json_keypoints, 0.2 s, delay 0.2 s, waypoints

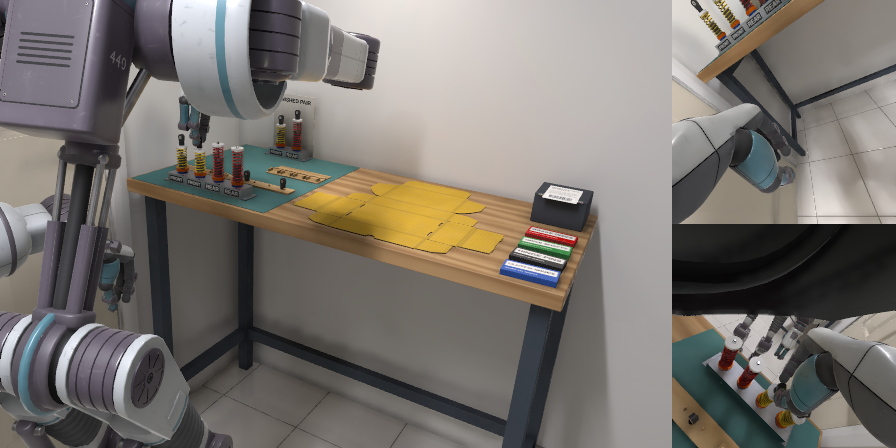R 607 117 982, 0 1 -100, -100 7 0, 5, tips 22 39 153, 24 75 155, 9 54 93. L 274 169 688, 0 0 -100, -100 0 0, 20, tips 22 -38 153, 30 -78 154, 6 -78 154. Base. Camera -753 -479 1333, 92 16 -36, 19 -98 6
{"right": {"points": [607.5, 116.1, 1102.0, 619.5, 115.9, 982.0, 594.8, 117.6, 982.1], "thumb": [21.6, 39.4, 153.3], "index": [24.1, 74.8, 155.2], "middle": [8.8, 54.2, 92.8]}, "left": {"points": [273.4, 168.6, 808.0, 253.7, 168.8, 688.0, 293.4, 168.9, 688.0], "thumb": [21.5, -38.0, 153.3], "index": [29.7, -77.7, 154.4], "middle": [6.0, -78.4, 154.3]}, "base": [0.0, 0.0, 0.000]}

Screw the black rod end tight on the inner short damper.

{"right": {"points": [607.8, 117.2, 1102.2, 617.9, 115.8, 982.2, 598.1, 118.4, 982.2], "thumb": [21.7, 44.9, 152.8], "index": [24.1, 70.0, 155.2], "middle": [8.8, 54.5, 92.1]}, "left": {"points": [272.8, 169.1, 808.6, 253.3, 169.0, 688.5, 293.5, 169.1, 688.7], "thumb": [21.7, -37.7, 153.4], "index": [29.7, -78.4, 154.5], "middle": [6.0, -78.8, 154.4]}, "base": [0.2, 0.2, 0.000]}
